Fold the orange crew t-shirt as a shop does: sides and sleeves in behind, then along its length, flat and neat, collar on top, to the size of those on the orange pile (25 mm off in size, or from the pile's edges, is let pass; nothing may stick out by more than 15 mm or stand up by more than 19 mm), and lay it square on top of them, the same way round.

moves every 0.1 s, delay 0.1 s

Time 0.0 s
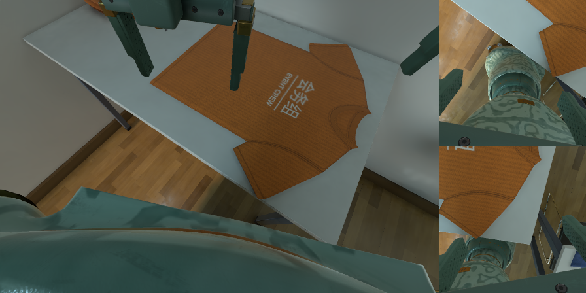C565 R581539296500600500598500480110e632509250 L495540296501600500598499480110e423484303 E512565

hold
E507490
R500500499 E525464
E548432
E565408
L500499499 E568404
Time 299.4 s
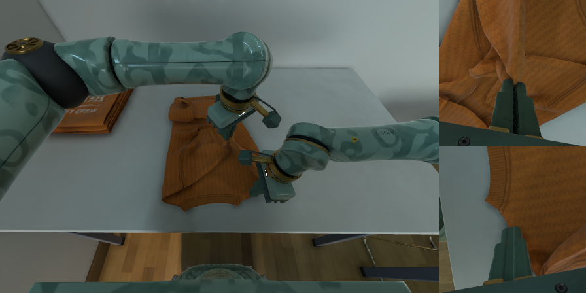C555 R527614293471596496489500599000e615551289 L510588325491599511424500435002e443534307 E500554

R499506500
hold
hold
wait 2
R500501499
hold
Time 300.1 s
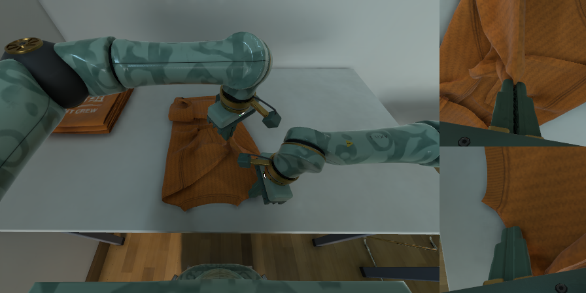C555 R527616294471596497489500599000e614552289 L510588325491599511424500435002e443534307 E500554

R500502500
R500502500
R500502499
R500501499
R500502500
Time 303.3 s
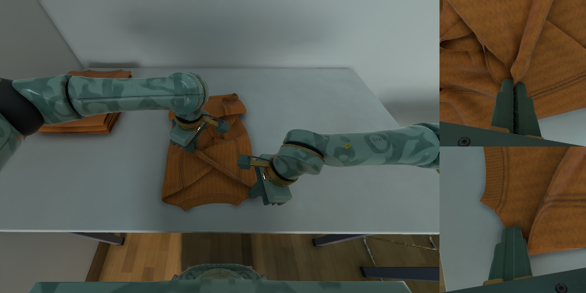C555 R527617294471596497489500599000e614553289 L483608326492600504454500411002e419546302 E500554

L496513500501499500500
L497511499501499500510
L498506499500499500509
R500501499
hold
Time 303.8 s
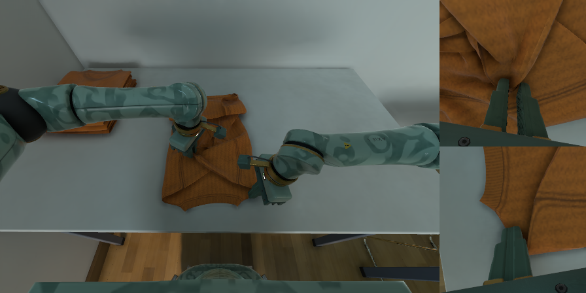C555 R527617294471596497489500599000e614553289 L482613326492600504456500410011e418549301 E500554

hold
R500502500
hold
hold
hold
hold
R500501499
hold
R500502500
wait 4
R500501499
hold
hold
R500502500
hold
hold
hold
R500501499
hold
hold
R500502500
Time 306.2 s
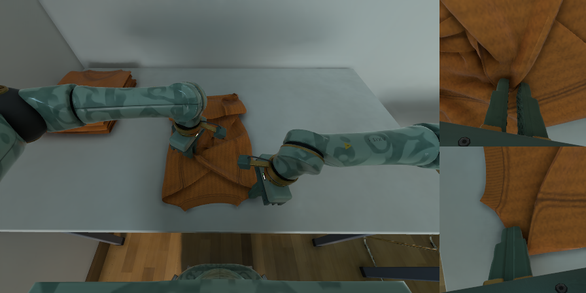C555 R527617294471596497489500599000e614553289 L482613326492600504456500410011e418548301 E500554

hold
hold
R500501499
hold
R500502500
hold
hold
R500501500
hold
hold
hold
R500502499
hold
L500500500
R500501500
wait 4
R500502499
hold
hold
R500501500 L500500500500500500511
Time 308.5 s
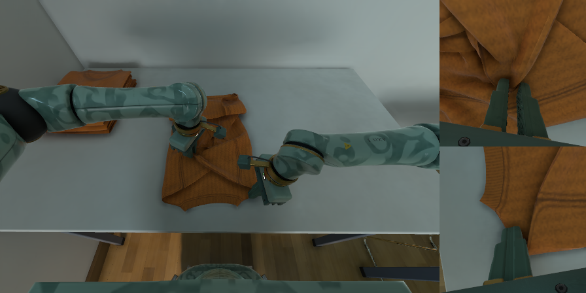C555 R527617294471596497489500599000e615553289 L482613326492600504456500410011e419549301 E500554

hold
hold
hold
L499499498
R500502499 L497498494
L495498491
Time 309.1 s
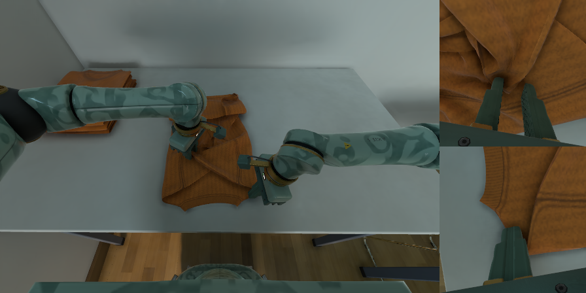C555 R527617294471596497489500599000e614553288 L482613325492600504456500410022e418548301 E500554

L494498490
R500501500 L495495491500500500503
L497486495500499500500
L499479499500498500500
L500476500500497500500
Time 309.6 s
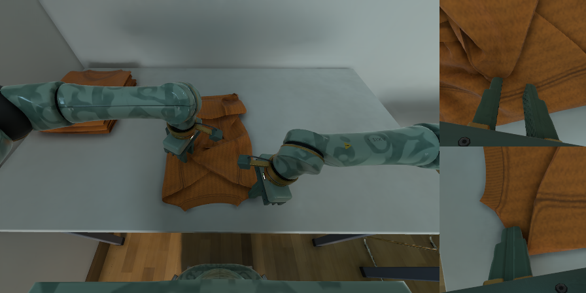C555 R527617294471596497489500599000e615553289 L480607322492600504457501410025e415544300 E500554

L504479503500496500500
R500502499 L513487511499494499500
L521495519499492498503
L524498522499491497500
L525499522499491497500
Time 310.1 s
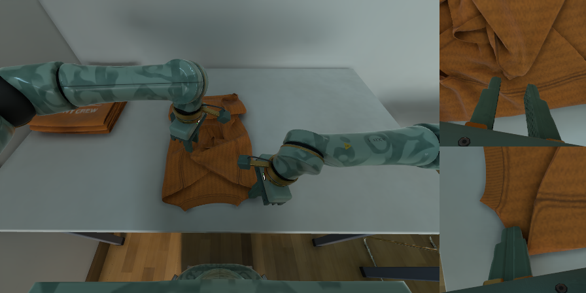C555 R527617294471596497489500599000e614553288 L487602329494600502468500405028e422540303 E500554

R500501500 L525498522500491497500
L525498523500491497500
L525498522500491496500
L521499518500492497500
L512499510
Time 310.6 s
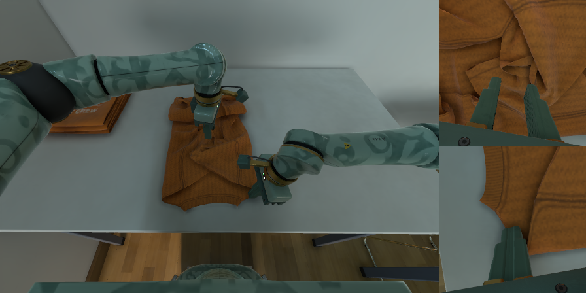C555 R527617294471596497489500599000e614553289 L499601340499600500483500402028e435541306 E500554

R500502499
hold
R500501500
L501503500500499500500
L503510501500495499500
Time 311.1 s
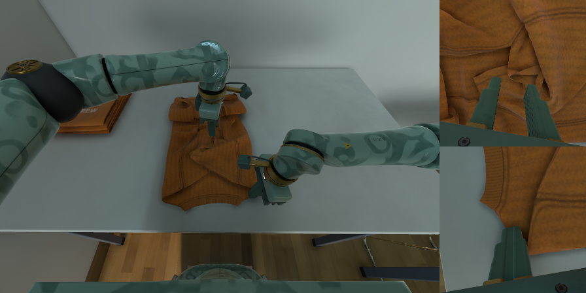C555 R527617294471596497489500599000e614553289 L500601341500600500484500401028e437542306 E500554

R500502499 L506516501500493499500
L506518501500492500500
L506518500500493500500
R500501500 L503517500
L501516500
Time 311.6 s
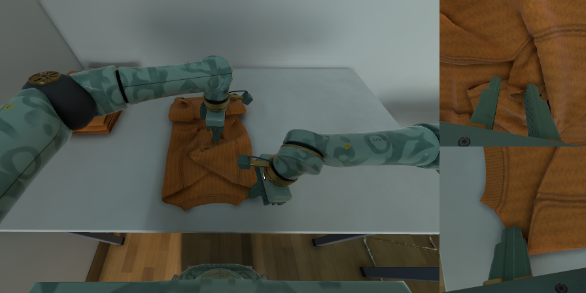C555 R527617294471596497489500599000e614553288 L503610341500600500495500400028e440547306 E500554

L500515500
L500513499
hold
R500502499
L500500500500499500490
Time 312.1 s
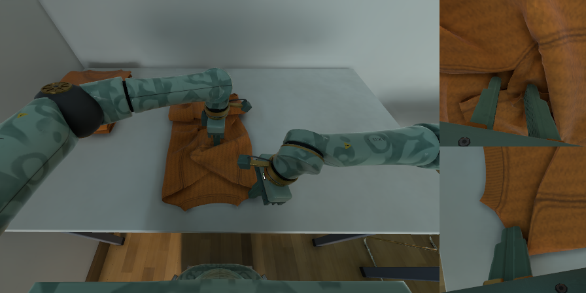C555 R527617294471596497489500599000e615553289 L503615341500600500495500400028e440550306 E500554

L500501500500499500490
R500501500 L500501500500500500500
hold
hold
R500502499 L500500500500500500491
hold
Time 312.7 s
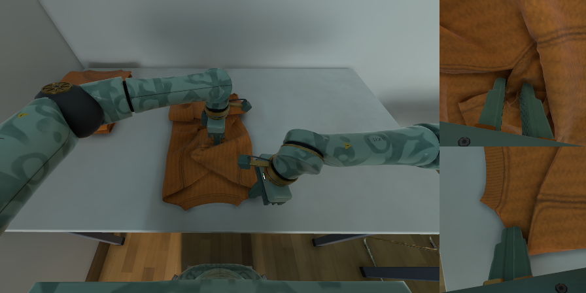C555 R527617294471596497489500599000e615553289 L503615341500600500496500400008e441550306 E500554

hold
hold
R500501500 L500500500501500500495
hold
L499500500500500500500
hold
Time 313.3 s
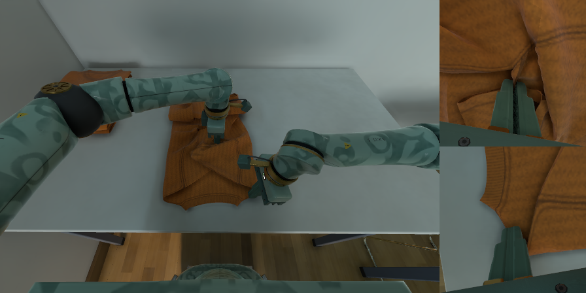C555 R527617294471596497489500599000e615553289 L503615341500600500496500400002e440550306 E500554

R500502499
L500501500
hold
R500501500
L500500500
hold
R500502499
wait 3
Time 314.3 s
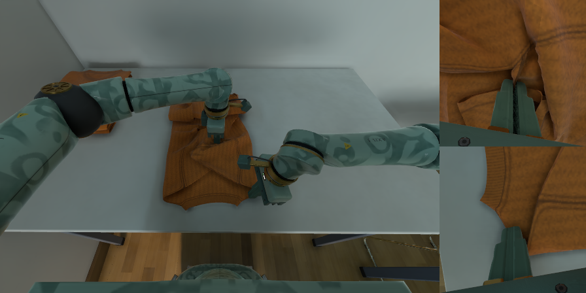C555 R527617294471596497489500599000e615554288 L503615341500600500496500400002e440550306 E500554

hold
R500501500
hold
hold
R500502499
hold
hold
hold
R500501500
hold
hold
R500502499
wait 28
L499496502
L498491504500501500500
L497488505
R500501499 L497489505501502500500
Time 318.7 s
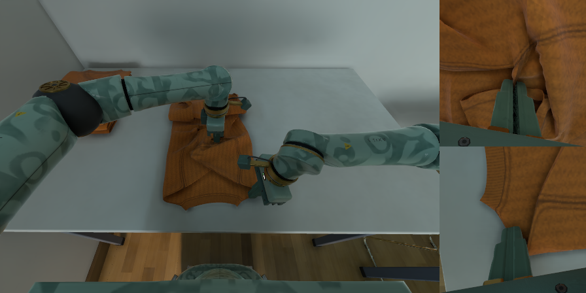C555 R527617294471596497489500599000e615554288 L502613342500600500495500400002e440548306 E500554

L496493507501503500500
L494498510500503500500
R500502500 L493501512500503500500
L493502513500504500500
L494502513500504500500
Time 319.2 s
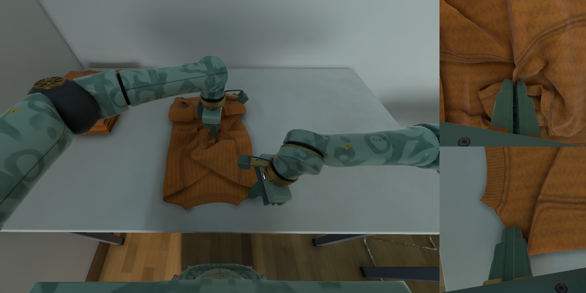C555 R527617294471596497489500599000e615554288 L499611347500600500490500400002e440548306 E500554

L494502513500503500500
L494502512500503500500
R500501499 L493502511500504500500
L496501507
L498500503
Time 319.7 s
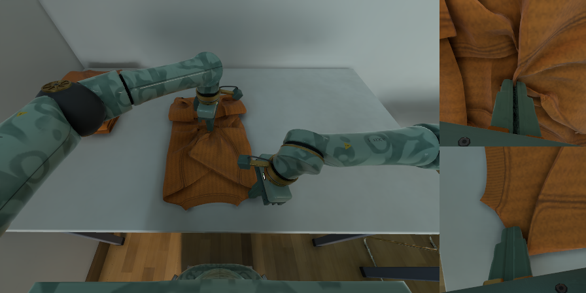C555 R527617294471596497489500599000e615554288 L496612354501600500484500401002e442549306 E500554

R500502499
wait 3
R500501499
L500500500
L499502503
L497505506501500501507
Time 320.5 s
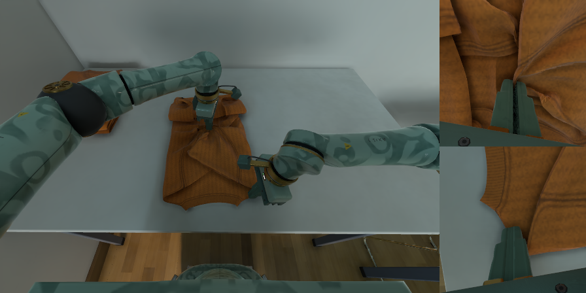C555 R527617294471596497489500599000e615554288 L496612354500600500484500401002e442550306 E500554

L497504505
hold
L500500500
L500500500500500500511
hold
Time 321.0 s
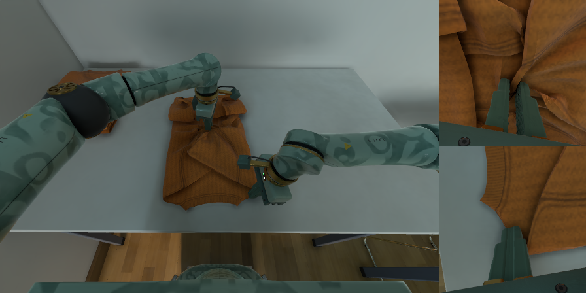C555 R527617294471596497489500599000e615554288 L495614356499600501484501401020e443550306 E500554

L500499500
R501496498 L501497505
R501489496 L500494511
R501483496 L499487510500499500500
R501481496 L497479503
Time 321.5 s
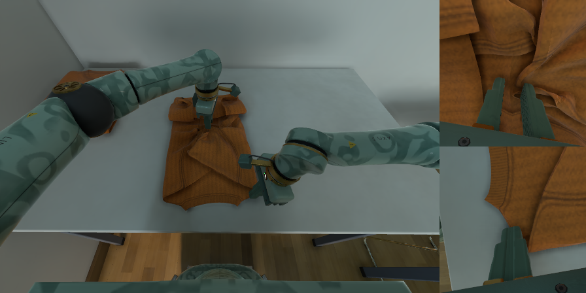C555 R527613292471596497489500599000e615552288 L494611359500600500484500401020e446549306 E500554

R505477500e505483499 L496474499500498500500
R509471508 L495473498
R511468512 L495473498500498500500
R511468514 L495475497500498500496
R507476522500500499500 L488481495500498500500
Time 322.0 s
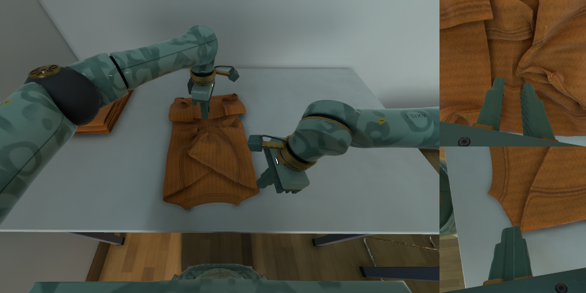C555 R532599297471596497489500599000e619543287 L492598358500600501487501401016e441542307 E500554

R500488532500501498500 L480489492500498500497
R496495538500501498500 L474495491500497500500
R495496540500501498500 L473496491499497500496
R496496540501501498500 L474496490499497500500
R496496540501501498500 L474496490499497500500
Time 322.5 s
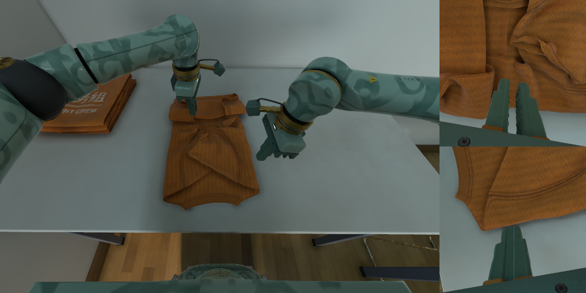C555 R531595315474596497490501600000e613539292 L480594354500600501492501400009e427540305 E500554

R496496540501501498500 L474496491500496500500
R496496539501501498500e480491514 L474496491500496501497
R496496539501501497500 L474496490499497501500
R496496540 L474495490499497500495
R496496540501501498500 L474495490500497500500
